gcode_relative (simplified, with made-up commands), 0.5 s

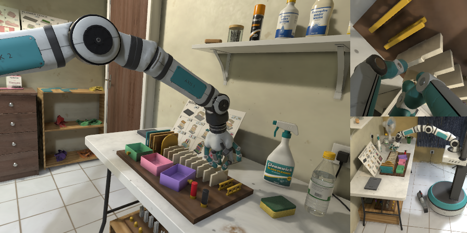R 852 39 835, 30 5 -95, -17 99 0, 20, tips 0 -16 147, -20 7 93, 11 15 146, -11 15 146, -76 -25 147. Base. Camera 333 -501 1153, 48 86 -20, 88 -47 10

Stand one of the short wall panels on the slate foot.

G91 G1 X0.5 Y-2.0 Z-22.7 A0.1 B-0.4 C0.0 S19.6
